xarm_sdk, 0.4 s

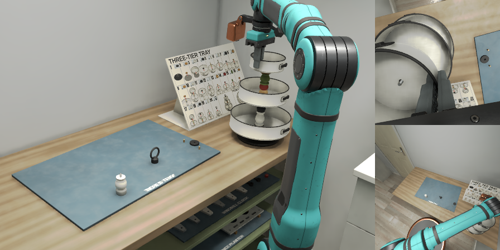R 586 42 1061, 0 0 -100, -72 70 0, 4. Camera -835 310 1497, 90 -2 -43, 0 -100 4
arm.set_servo_cartesian([585.7, 41.9, 1060.6, 179.9, 0.0, -134.2])
arm.set_gripper_position(31)

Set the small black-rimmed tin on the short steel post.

arm.set_servo_cartesian([585.7, 42.1, 1052.7, 180.1, 0.0, -134.2])
arm.set_gripper_position(3)
